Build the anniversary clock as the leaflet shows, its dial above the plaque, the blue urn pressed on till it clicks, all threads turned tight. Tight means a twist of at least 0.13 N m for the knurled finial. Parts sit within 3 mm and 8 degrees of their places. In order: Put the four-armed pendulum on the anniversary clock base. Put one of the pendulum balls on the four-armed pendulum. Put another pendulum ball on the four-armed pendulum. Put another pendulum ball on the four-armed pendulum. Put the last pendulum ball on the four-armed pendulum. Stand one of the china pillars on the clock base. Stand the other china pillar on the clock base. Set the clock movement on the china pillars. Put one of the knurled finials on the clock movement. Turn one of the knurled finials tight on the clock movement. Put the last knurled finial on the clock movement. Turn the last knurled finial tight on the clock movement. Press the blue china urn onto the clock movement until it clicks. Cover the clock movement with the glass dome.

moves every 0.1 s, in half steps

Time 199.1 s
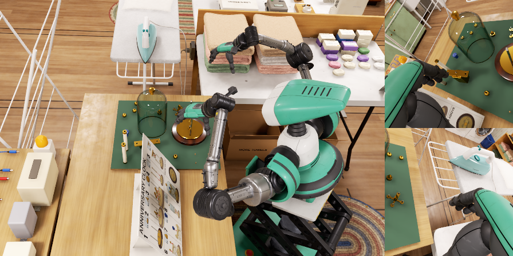C547 R555759585500600500419500559096t515488623i521606624m504606625r487607622l472604602e644751602 L524759492499600499581500441096t515512623i521394624m504394625r487393622l472396602e537758407

R500502500 L500502500
R502492499 L502494499e491504508
R505474497501500502500e490494499 L505476497501500502500e479504524
R506458494e486488496 L505460497e476496530
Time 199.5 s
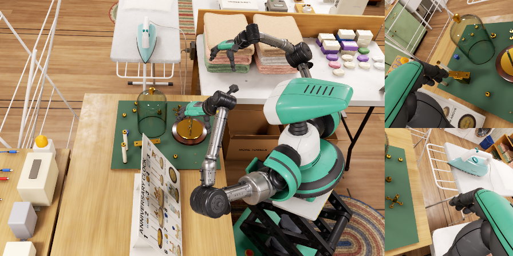C547 R555754584499600500419499559096t515488623i521606624m504606625r487607622l472604602e643750602 L525755492499600500581501441096t515512623i521394624m504394625r487393622l472396602e535758409

R503460498e489478493 L503460498e478494534
R498472501e494478494 L500470500e479500535
R496492505499500498500e494490497 L495490503499500498500e480514537
R496506505e494498497 L493504504e485522530
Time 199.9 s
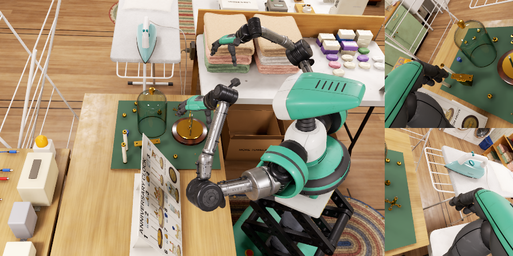C547 R555749585500600500419500559096t515488623i521606624m504606625r487607622l472604602e642746600 L525749492499600500581501441096t515512623i521394624m504394625r487393622l472396602e531758416

Re494508501
hold
hold
hold
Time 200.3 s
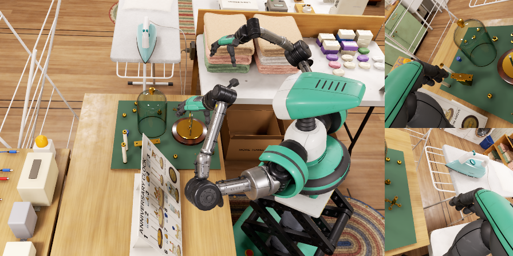C547 R555750585500600500419500559096t515488623i521606624m504606625r487607622l472604602e641747601 L524750492499600500581500441096t515512623i521394624m504394625r487393622l472396602e530760418

B501501503
B503504511
B506508524
B510512537
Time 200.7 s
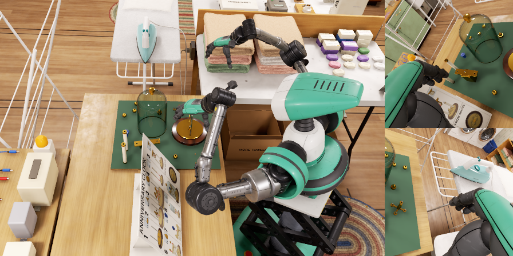C547 R547749580499600500416500555096t515488623i521606624m504606625r487607622l472604602e635747600 L521749485499600499584500445096t515512623i521394624m504394625r487393622l472396602e530760413

B513515548
L496504497 B515518557
B516521565
B518524571
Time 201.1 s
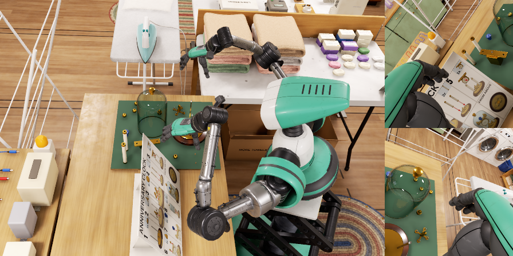C547 R520750557500600500408500539096t515488623i521606624m504606625r487607622l472604602e605747593 L511750459499600499592500461096t515512623i521394624m504394625r487393622l472396602e533760392

B519525575
B519525576
R500502498 B519525576
B518524573
